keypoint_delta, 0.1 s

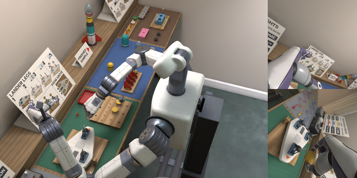R -221 1325 1072, -41 89 20, -43 1 -90, 23, tips 15 20 124, 16 71 125, 7 45 63, -11 42 56, -22 41 51. L -369 1006 882, 13 26 96, 96 -26 -6, 96, tips 15 12 123, 21 -106 124, 4 -106 125, -13 -107 122, -28 -104 102. Camera 2364, 1 72 69, 100 -1 0

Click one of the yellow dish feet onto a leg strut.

R461489457489500481505499508t501514497i502487497m500500500r500500500l501499501 L500500500
